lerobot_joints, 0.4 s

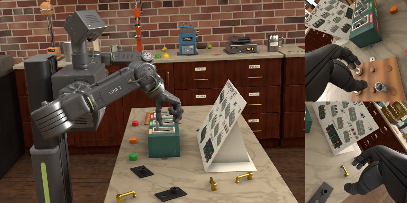R joints 69 96 -45 125 106 -71 1, 391 -331 1053, 0 0 -100, 85 52 0, 41, tips 13 12 105, 20 66 106, 5 66 105, -8 34 55, -18 32 50. L joints 70 109 -74 96 133 -76 -78, 322 505 946, 0 -1 -100, -50 87 -1, 36, tips 12 -15 105, 20 -64 106, 5 -64 105, -8 -34 55, -18 -33 50. Torso joints 647. Base. Camera 393 -1601 1448, -4 97 -25, 100 3 -5
{"right_j1.pos": 69.3, "right_j2.pos": 95.6, "right_j3.pos": -45.2, "right_j4.pos": 124.8, "right_j5.pos": 105.5, "right_j6.pos": -71.2, "right_j7.pos": 1.1, "right_grip.pos": 51, "right_thumb_x.pos": 12.6, "right_thumb_y.pos": 12.2, "right_thumb_z.pos": 104.5, "right_index_x.pos": 19.7, "right_index_y.pos": 66.4, "right_index_z.pos": 105.6, "right_middle_x.pos": 5.4, "right_middle_y.pos": 66.1, "right_middle_z.pos": 105.2, "right_ring_x.pos": -8.1, "right_ring_y.pos": 34.2, "right_ring_z.pos": 55.2, "right_little_x.pos": -18.2, "right_little_y.pos": 32.3, "right_little_z.pos": 49.9, "left_j1.pos": 69.6, "left_j2.pos": 108.9, "left_j3.pos": -74.1, "left_j4.pos": 96.4, "left_j5.pos": 132.8, "left_j6.pos": -75.7, "left_j7.pos": -77.8, "left_grip.pos": 45, "left_thumb_x.pos": 12.2, "left_thumb_y.pos": -15.1, "left_thumb_z.pos": 105.0, "left_index_x.pos": 19.8, "left_index_y.pos": -63.6, "left_index_z.pos": 105.8, "left_middle_x.pos": 5.5, "left_middle_y.pos": -63.8, "left_middle_z.pos": 105.3, "left_ring_x.pos": -8.2, "left_ring_y.pos": -33.7, "left_ring_z.pos": 55.1, "left_little_x.pos": -18.1, "left_little_y.pos": -32.9, "left_little_z.pos": 50.0, "t1.pos": 647.0, "forward.pos": 0.0, "left.pos": 0.0, "turn_left.pos": 0.0}

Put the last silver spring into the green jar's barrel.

{"right_j1.pos": 69.3, "right_j2.pos": 95.6, "right_j3.pos": -45.2, "right_j4.pos": 124.8, "right_j5.pos": 105.5, "right_j6.pos": -71.2, "right_j7.pos": 1.1, "right_grip.pos": 52, "right_thumb_x.pos": 12.7, "right_thumb_y.pos": 11.5, "right_thumb_z.pos": 104.5, "right_index_x.pos": 19.6, "right_index_y.pos": 66.5, "right_index_z.pos": 105.6, "right_middle_x.pos": 5.5, "right_middle_y.pos": 66.1, "right_middle_z.pos": 105.2, "right_ring_x.pos": -8.1, "right_ring_y.pos": 34.2, "right_ring_z.pos": 55.3, "right_little_x.pos": -17.9, "right_little_y.pos": 32.4, "right_little_z.pos": 49.3, "left_j1.pos": 67.8, "left_j2.pos": 107.3, "left_j3.pos": -81.1, "left_j4.pos": 93.2, "left_j5.pos": 133.8, "left_j6.pos": -70.3, "left_j7.pos": -85.1, "left_grip.pos": 45, "left_thumb_x.pos": 12.3, "left_thumb_y.pos": -14.9, "left_thumb_z.pos": 105.1, "left_index_x.pos": 19.7, "left_index_y.pos": -63.6, "left_index_z.pos": 105.8, "left_middle_x.pos": 5.5, "left_middle_y.pos": -63.8, "left_middle_z.pos": 105.3, "left_ring_x.pos": -8.2, "left_ring_y.pos": -33.8, "left_ring_z.pos": 54.9, "left_little_x.pos": -17.9, "left_little_y.pos": -32.9, "left_little_z.pos": 50.1, "t1.pos": 647.0, "forward.pos": 0.1, "left.pos": -0.2, "turn_left.pos": 0.0}
